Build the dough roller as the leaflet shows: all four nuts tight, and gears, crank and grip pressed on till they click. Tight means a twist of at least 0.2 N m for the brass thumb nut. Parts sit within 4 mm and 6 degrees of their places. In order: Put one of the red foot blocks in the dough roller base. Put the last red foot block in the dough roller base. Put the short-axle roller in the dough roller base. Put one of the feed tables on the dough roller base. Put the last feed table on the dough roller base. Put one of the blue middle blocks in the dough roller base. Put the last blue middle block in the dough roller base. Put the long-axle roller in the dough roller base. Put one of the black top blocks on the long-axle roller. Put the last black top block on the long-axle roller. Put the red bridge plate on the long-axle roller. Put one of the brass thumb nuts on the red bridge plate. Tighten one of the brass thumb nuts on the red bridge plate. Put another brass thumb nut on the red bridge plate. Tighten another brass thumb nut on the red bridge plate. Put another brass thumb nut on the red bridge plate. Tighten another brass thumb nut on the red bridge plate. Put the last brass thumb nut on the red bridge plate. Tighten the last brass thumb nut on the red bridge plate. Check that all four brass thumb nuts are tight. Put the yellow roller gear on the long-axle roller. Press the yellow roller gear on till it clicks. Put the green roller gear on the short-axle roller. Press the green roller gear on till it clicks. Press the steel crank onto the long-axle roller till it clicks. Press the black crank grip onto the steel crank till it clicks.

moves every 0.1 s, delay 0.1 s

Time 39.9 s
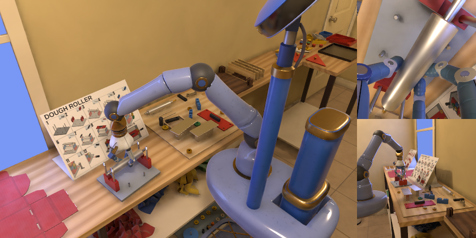C535 R443706463504600504427500569027t500471647i512513643m487513643e517612465

R500503500498499501500t500511496i499495499m501495499
R500504500
R500504500
R501504500
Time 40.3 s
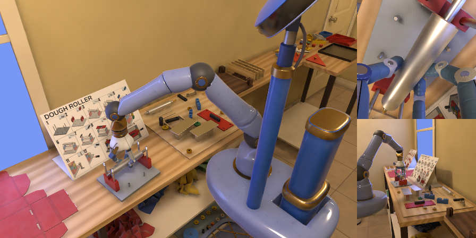C535 R443707462503600502426501568028t500471647i512513643m487513643e516612466

R501504500
R500504500t500510496m500495499
R500506500i500495499
R501507500
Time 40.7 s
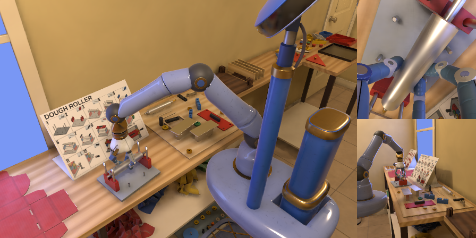C535 R443710462503600502426501568028t500471647i512513643m487513643e516613466

R501508500
R500508500t500512496i498494498m502494498
Ri497494498m503494498
hold
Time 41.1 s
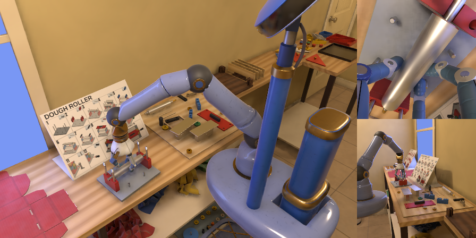C535 R443713462503600502426501568028t500471647i512513643m487513643e514614466

Ri499493498m502493498
hold
R500500500t500509497i499496499m501496499
Rt500503499i500498500m500499500
Rt500499500i500501500m499500500
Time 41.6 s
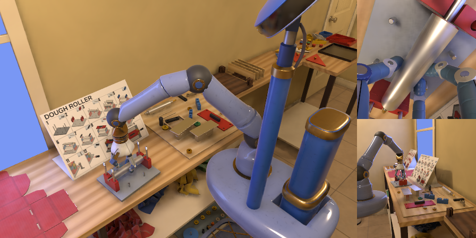C535 R443714462503600502426501568028t500470647i512514643m487514643e514614466

Rt500499500i501501500m499501500
Rt500499500i502501500m498501500
Rt500498500i503501500m497501500
Rt500495500i508503501m492503501
Rt500491499i515504502m486504502
Rt500494500i515504503m487503503
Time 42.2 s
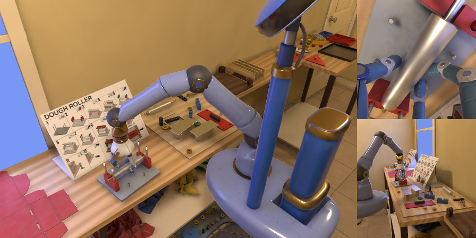C535 R443714462503600502426501568036t500467647i516516643m483516643e514614466

Rt500498500i511502502m490502502
R500498500t500501500i506501501m494501501
R500489500i503500501
R500478500
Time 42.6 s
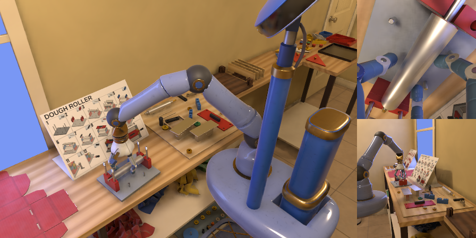C535 R443714462503600502426501568057t500462647i530519646m470519646e514614466

R501465500i501500500m499500501
R501456500i501500500
R501456500
R500464500
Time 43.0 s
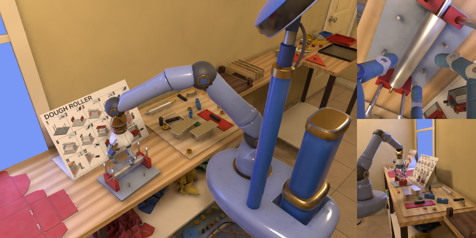C535 R443700462503600502426500567059t500462647i532519647m468519647e519610466

R500480500
R500493500
hold
hold
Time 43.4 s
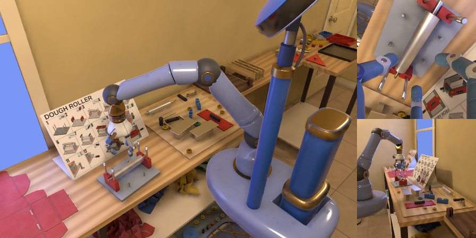C535 R444690462503600502426501568059t500462647i532519647m468519647e521608466

R508499507t500497500i502501500m497501500
R518497514500501500500t500492500i507504500m493504500
R530495523t500487500i512507500m488507500
R538495530500502501500t500484500i515509500m485509500
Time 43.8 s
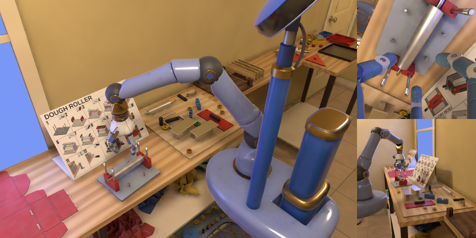C535 R447690465503600502427501568065t500459647i534520647m465520647e524606467

R544496535i511506500
R547498537500502500500
R548500537500502499500
R548502538500502499500
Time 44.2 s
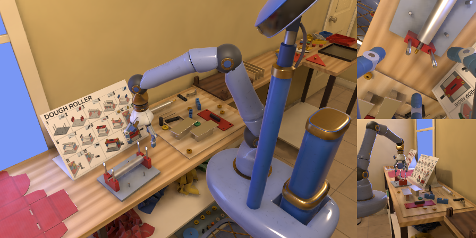C535 R464688479501600502428500570096t500444647i548528647m451528647e540597471

R548504538500502500500
R548507538500503500500
R548509538
R547510537500502499500
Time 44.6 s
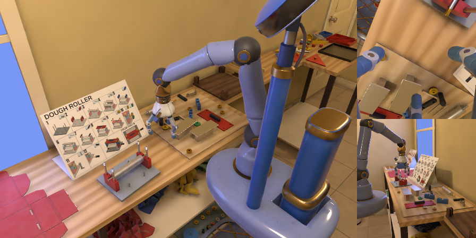C535 R485690496500600501431499572097t500443647i549528647m451529647e554592472

R547511537500502499500
R547511537500502499500
R547511538500502500500
R546511537500502500500
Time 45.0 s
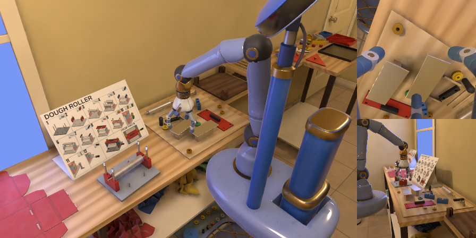C535 R505695512500600500433500574098t500443647i549528647m451529647e563590472

R543510534500502499500
R538509530500502499500
R529507523
R519505515501501499500
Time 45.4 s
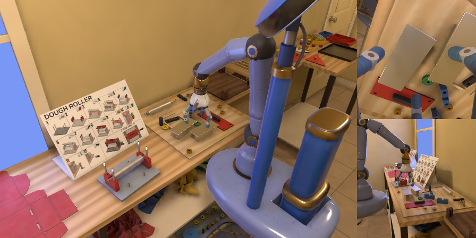C535 R523699526499600499435500576098t500443647i549528647m451529647e566590475

R509502508
hold
hold
hold
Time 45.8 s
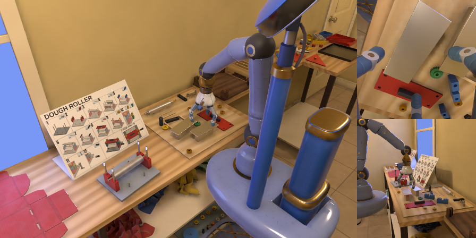C535 R528701531500600500435500576098t500443647i549528647m451529647e565590476

R500508500
R501516500
R501519501
R501519500500499500500
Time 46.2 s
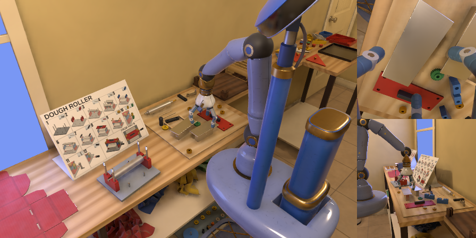C535 R528704531500600500435500576098t500443647i549528647m451529647e564591477

R500517500
R500513500
R500507500
hold
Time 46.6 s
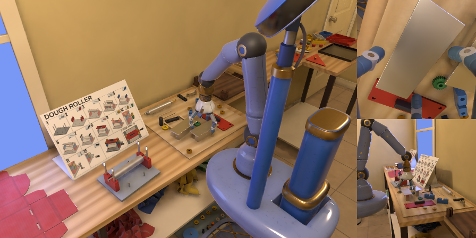C535 R528711531501600500435501576098t500443647i549528647m451529647e560592481

hold
Rt500504500i498499500m502499500
Rt500509500i493496500m507496500
Rt500512500i490494500m510494500
Rt500510500i490494500m510494500
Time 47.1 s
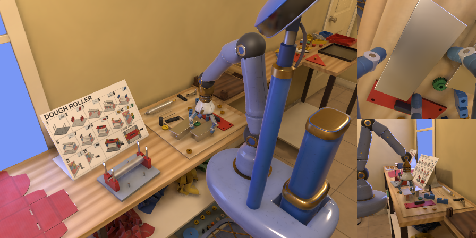C535 R528712531500600500435500576092t500447647i547527647m453527647e559592481

Rt500501500i498499500m501499500
Rt500503499i496497499m503498499
Rt500507499i493495499m507495499
Rt500508499i493494499m508494499
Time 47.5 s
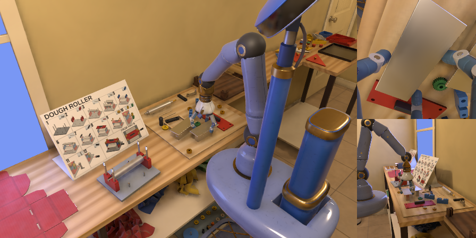C535 R528712531500600500435500576078t500452647i540524647m459524647e559592481

Rt500513498i491492498m510492498
Rt500514498i492492498
R500499500m505492498
R500497500t500512498i495492499m504492499
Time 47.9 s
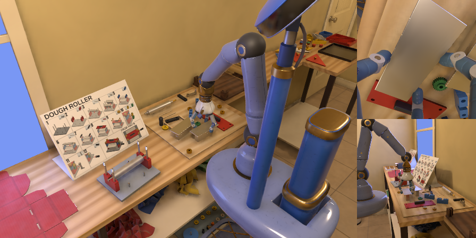C535 R528712531500600500435500576071t500453646i535522646m465523646e559592481

R500495500
R500492500i496490499m503491499
R500489500
R500485500
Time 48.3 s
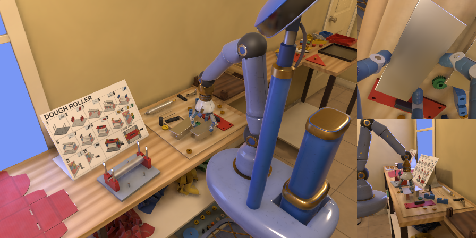C535 R528710531500600500435500576070t500453646i535522646m465522646e560592480

R500483500i497491498m502491499
R500487500
R500492500i498491498
R500496500
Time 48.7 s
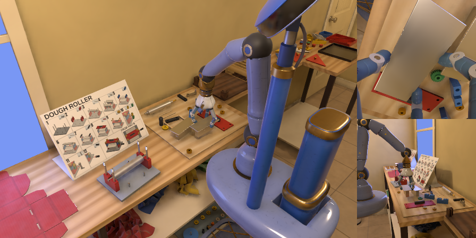C535 R528704531500600500435500576070t500452646i535521646m464521646e564591477

hold
hold
R498488497
R494478491
